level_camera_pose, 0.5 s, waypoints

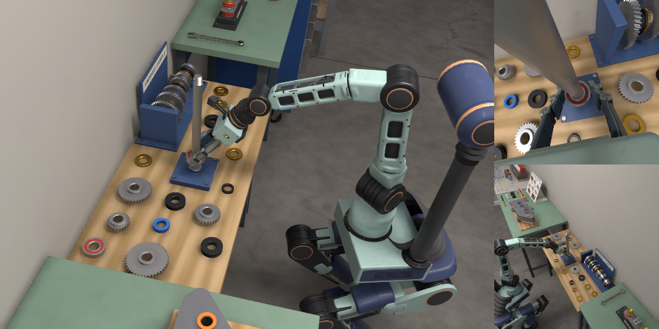R -52 1049 1167, -58 81 10, 17 0 99, 56. Base. Camera 1136, 6 68 73, 100 -9 0
R487762542442581510517500599056 B500500500

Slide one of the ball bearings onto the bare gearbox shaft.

R487770542442581510516500599048
